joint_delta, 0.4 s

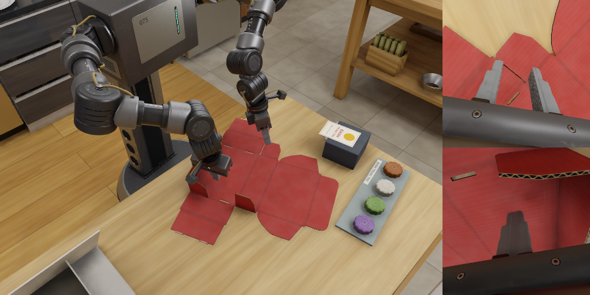R joints 100 31 -115 92 -59 19 45, 551 -204 41, -8 25 -97, -95 -30 0, 0. L joints 109 -7 -126 86 -58 6 51, 576 23 51, 26 8 -96, 72 -68 14, 36. Torso joints 658. Base. Camera 1062 -726 938, -47 50 -73, 76 65 -3

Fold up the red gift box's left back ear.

R499501500500501499499501 L496559492639456322274500 B500500500
